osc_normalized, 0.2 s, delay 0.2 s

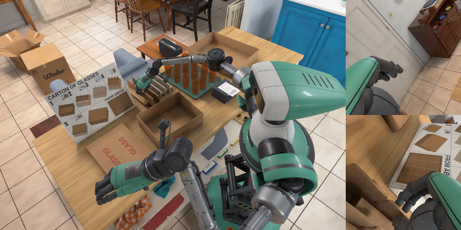R 638 -475 72, 23 -25 -94, 71 71 -1, 13, tips 15 33 124, 24 61 126, 6 60 126, -10 40 67, -21 39 60. L 526 308 455, 27 4 -96, -95 -17 -27, 96, tips 15 12 123, 21 -106 124, 4 -106 125, -13 -107 122, -28 -104 102. Base. Camera 352 547 1029, 7 -65 -75, -100 -5 -5

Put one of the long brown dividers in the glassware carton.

[0.000, 0.000, 0.000, 0.000, 0.000, 0.000, 1.00, 0.001, 0.013, 0.000, 0.000, -0.024, 0.001, 0.000, -0.022, -0.005, 0.000, 0.000, 0.000, 0.000, 0.000, 0.000, 0.000, 0.000, 0.000, 0.000, 0.000, 0.000, -1.00, 0.000, 0.000, 0.000, 0.000, 0.000, 0.000, 0.000, 0.000, 0.000, 0.000, 0.000, 0.000, 0.000, 0.000, 0.000, 0.000, 0.000, 0.000]
